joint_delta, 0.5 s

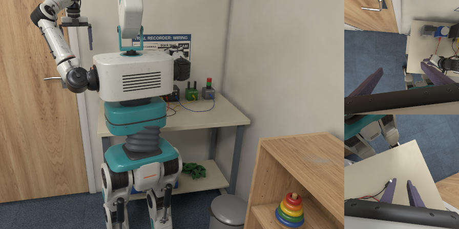R joints 92 26 -97 102 104 -77 -63, 386 -30 98, -18 18 -97, 70 72 1, 36. L joints 145 18 -128 65 -39 101 -147, 484 174 421, 0 0 -100, 0 -100 0, 128. Torso joints 385. Base. Camera -1088 358 701, 82 -40 -41, -43 -90 2

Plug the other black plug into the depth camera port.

R509663443674405600840500 L500501499503499498501500 T501 B500500500
